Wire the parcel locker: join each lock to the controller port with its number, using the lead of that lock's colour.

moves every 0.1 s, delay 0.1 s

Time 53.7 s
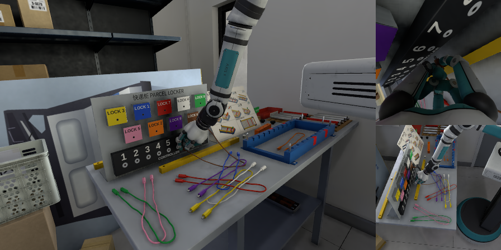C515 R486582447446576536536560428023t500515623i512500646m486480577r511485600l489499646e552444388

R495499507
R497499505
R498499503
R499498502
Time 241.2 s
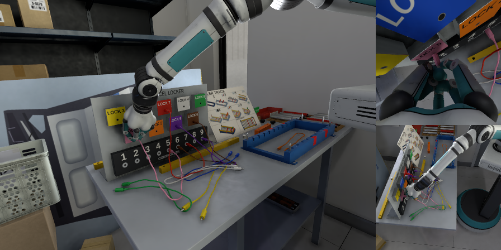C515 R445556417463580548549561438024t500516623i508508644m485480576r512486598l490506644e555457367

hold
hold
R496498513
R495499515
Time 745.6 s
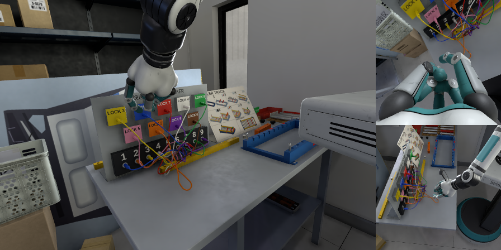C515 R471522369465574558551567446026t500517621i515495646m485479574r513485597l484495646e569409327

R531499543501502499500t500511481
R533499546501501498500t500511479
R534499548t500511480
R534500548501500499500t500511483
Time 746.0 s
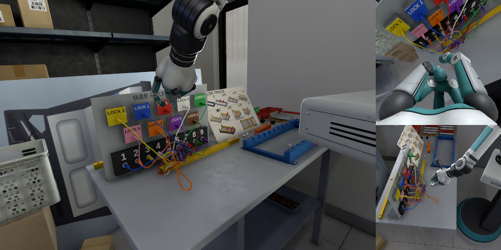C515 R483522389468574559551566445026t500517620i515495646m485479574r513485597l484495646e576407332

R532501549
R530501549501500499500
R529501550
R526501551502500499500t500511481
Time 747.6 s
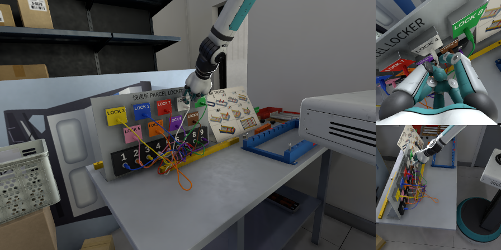C515 R498532452469573561555566448026t500517621i515495646m485479574r513485597l484495646e571417361

R499505501
R499509501t500511481
R499510501501499500500t500511479
R499509501t500511480
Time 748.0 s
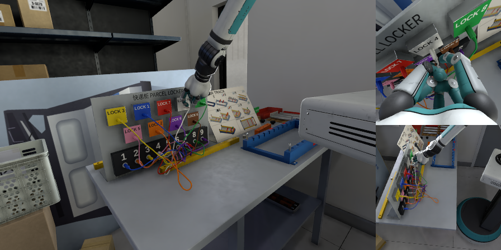C515 R498535453469573561555566449026t500517621i515495646m485479574r513485597l484495646e569418362

R499509501t500511483
R499508500
hold
hold
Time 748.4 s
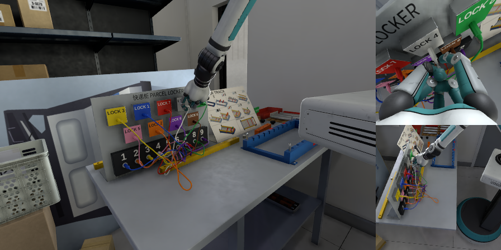C515 R496539454469573561555566449026t500517622i515495646m485479574r513485597l484495646e567421365

Rt500511481
Rt500511479
Rt500511480i492503499l508503499
Rt500511483
Ri492503499l508502499
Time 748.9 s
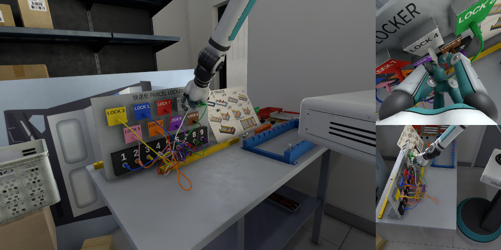C515 R497539454469573561555566449026t500517620i514495646m485479574r513485597l485495646e567421364

Ri494502499l506501499
Ri491502497
Rt500511481i489502496l505501498
Rt500511480i487502494l509502496
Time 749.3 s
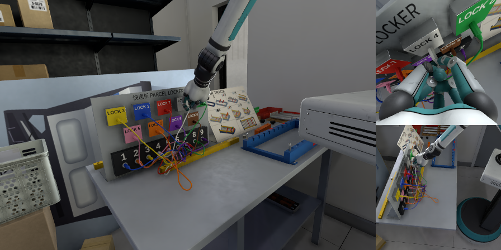C515 R497539454469573561555566449026t500517622i509498647m485479574r513485597l490497647e567421364

Ri485503491l513502493
Rt500511483i486502491l516502491
Ri488501492l518501489
Ri489500493l519500489
hold
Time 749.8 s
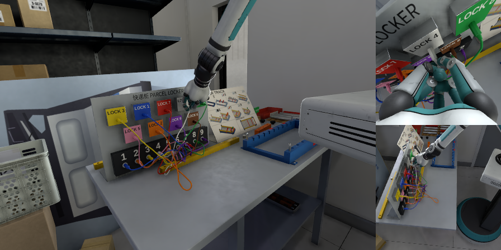C515 R497539454469573561555566449026t500517621i508498647m485479574r513485597l490498647e567421364

hold
R500497502
R499496504
R498495505
R497494506
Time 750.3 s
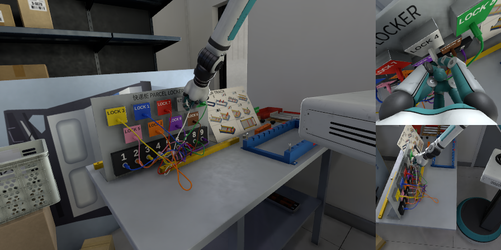C515 R496539454469573561555566449026t500517621i509499647m485479574r513485597l491499647e567421365

R496494507t500511483i496497499l503497499
R495495507t500511482i493494498l506494498
R495496508t500511481i491489497l508490497
R495496508i489490495l510489495
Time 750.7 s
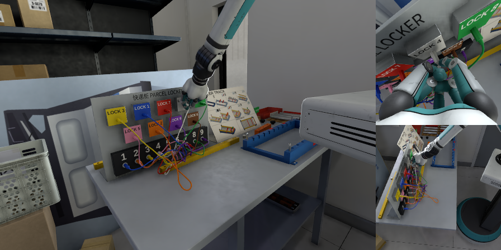C515 R495537456469573560555566449026t500517622i509502646m485479574r513485597l491502646e566421365

R494495509t500511480i488490494l512490495
R493494510t500511483i487490494l513490495
hold
hold
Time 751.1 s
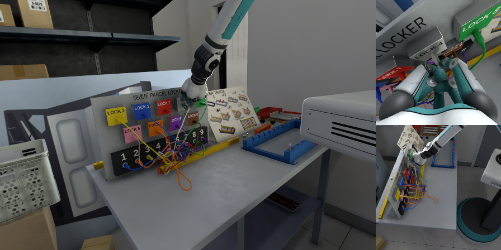C515 R494537456469574560556565449026t500517621i508505644m485479574r513485597l491505645e566422366

hold
R493495510
R493494511
R497496506
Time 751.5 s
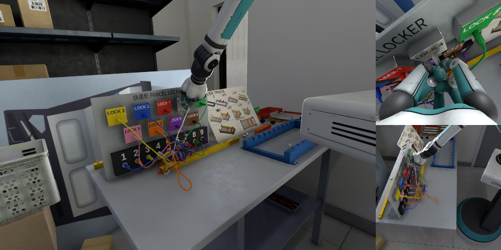C515 R494537457469574560556565448026t500517622i509506644m485479574r513485597l491506645e566422366

R501499501
R503500498
R504501497
R505502495
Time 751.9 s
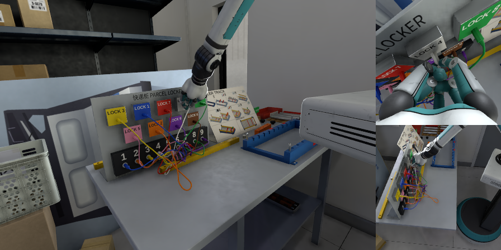C515 R495538456469573560556566449026t500517621i509501646m485479574r513485597l491501646e566421365

R505503494
R504502496t500511480i496503498l504503498
Ri493510496l506509496
R502499498t500511483i490514493l509514493
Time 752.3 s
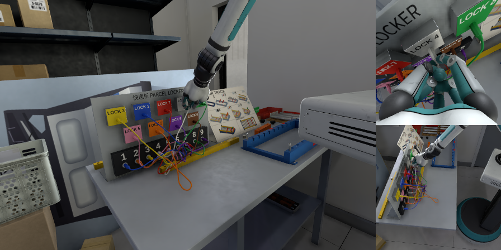C515 R496539454469573561555566449026t500517621i510493647m485479574r513485597l491493647e567421365

Ri489514492l512514490
Rt500509487i491510493r500498500l510511491
Rt500511482i507502500r500498496l492502500
Rt500511481i508497501l492497501
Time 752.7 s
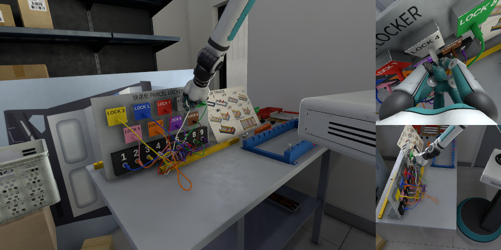C515 R496539454468573561555566450026t500517622i508504646m485479574r513485597l491502646e567421365

Rt500511479i507493501l493495501
Rt500511480i505492501l495495500
Rt500511483i502494501l499497500
R501499500500500501500
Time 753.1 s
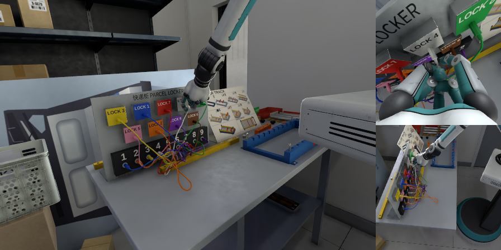C515 R497539453469573561555566449026t500517620i515499646m485479574r513485597l484497647e567421364

Ri500498500l501499500
R502499499t500511482
Rt500511481
Rt500511480
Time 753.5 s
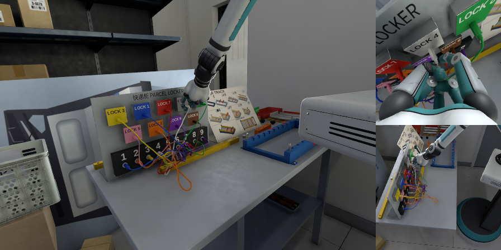C515 R497539454468573561555567449026t500517622i516495646m485479574r513485597l484495647e567421364

hold
Rt500511483
hold
R505495495
R512488489
R520484483499500500500t500511481
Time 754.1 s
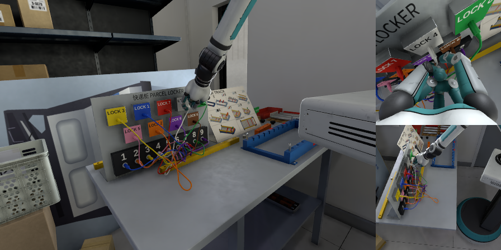C515 R499537452468573561555567449026t500517622i516495646m485479574r513485597l484495647e569418362

R527485477497499500500t500511480
R532490475494499501500
R535497476492499502500t500511483
R528502483493499502500
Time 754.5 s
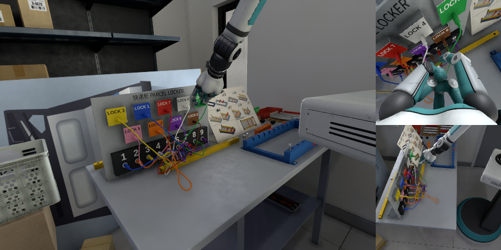C515 R510532443467576556555564446026t500517620i516495646m485479574r513485597l484495647e577412356

R516504491495499501500
R509505495497500500500
R507504496498500500500t500511481
R507503497498500501500t500511480
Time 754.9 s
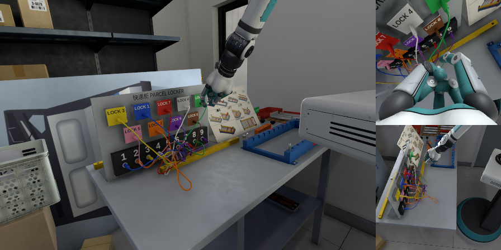C515 R516534439465579550555561442026t500517622i516495646m485479574r513485597l484495647e582409354

R507502497498500501500
R507503497498500501500t500511483
R508503496498500500500
R508503496498500500500
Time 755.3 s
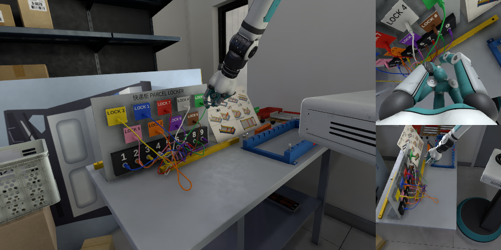C515 R519536438465580548554559440026t500517621i516495646m485479574r513485597l484495647e583409355

R507502497498500501500
R510508497497500502500t500511481
R517517496495500504500t500511480
R520523496494501506500
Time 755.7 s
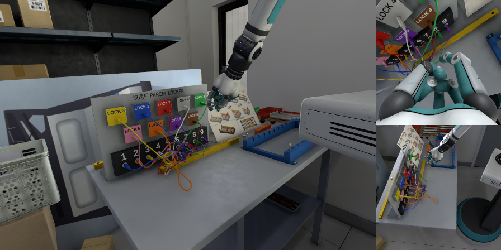C515 R524540437463583542553556436026t500517621i516495646m485479574r513485597l484495647e584410357

R521528499495501508500t500511483
R520534503495501509500
R512534508497501508500
R503534512499501508500
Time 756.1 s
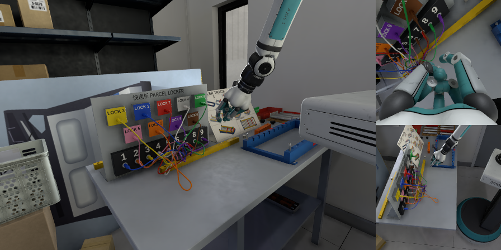C515 R530552438455581537546557432026t500517622i516495646m485479574r513485597l484495647e584414365

R494533516503500508500t500511481
R486532520506499508500t500511480
R479532524508498507500
R475532526509498506500t500511483
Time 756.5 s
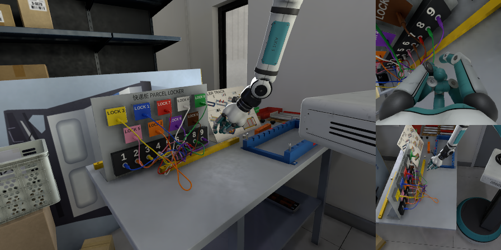C515 R525567446445574540539565435026t500517620i516495646m485479574r513485597l484495647e579426381

R472528526508498504500
R472522523505499502500
R477515518
R485509512t500511481
